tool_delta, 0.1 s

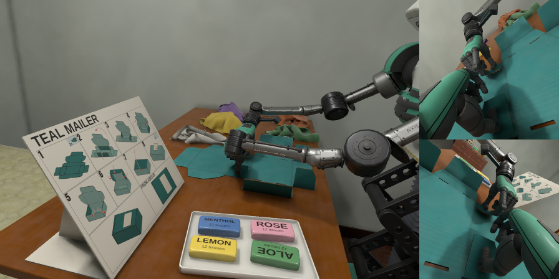R 154 415 1049, -14 93 -34, -37 -37 -85, 18, tips 18 24 107, 17 70 107, 6 43 74, -10 40 66, -21 39 60. L 126 415 952, 5 93 37, -12 37 -92, 18, tips 17 -24 107, 17 -70 108, 6 -44 74, -10 -40 66, -21 -39 60. Base. Camera 434, 2 32 95, 100 -5 0

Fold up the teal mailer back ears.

R500499506500500500502t500498500i500500500m500500500r500500500l501500500 L500501506500500500502t500502501i500500500m500500500r500499500l501500500 B500500500
